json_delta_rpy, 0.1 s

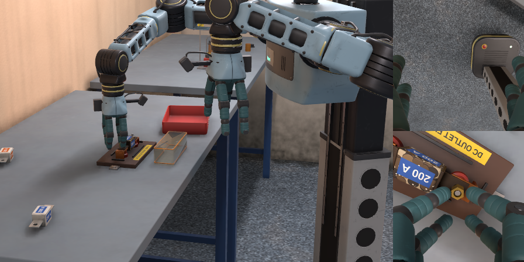R 523 -148 905, 0 0 -100, -3 100 0, 15, tips 19 -16 131, 19 16 131, -19 15 130, -19 -15 131. L 362 360 1106, 0 0 -100, 0 -100 0, 112, tips 19 66 131, 19 -66 131, -19 -66 131, -19 66 131. Base. Camera 710 1543 1466, -23 -93 -30, -97 24 0

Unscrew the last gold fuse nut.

{}
